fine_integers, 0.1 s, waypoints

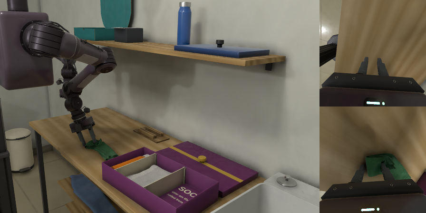R 328 37 23, 22 -25 -94, 62 -71 34, 49. L 370 333 120, 0 0 -100, 97 24 0, 26. Base. Camera -269 -1209 607, 62 73 -28, 77 -64 2
32756,3651,2300,26359,9903,1750,4890,36982,33295,11998,19280,24749,-2,2621,0,0,0

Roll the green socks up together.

32815,3563,1517,26384,9911,1748,889,36965,33308,12034,19244,24715,179,2621,-5,-30,-1
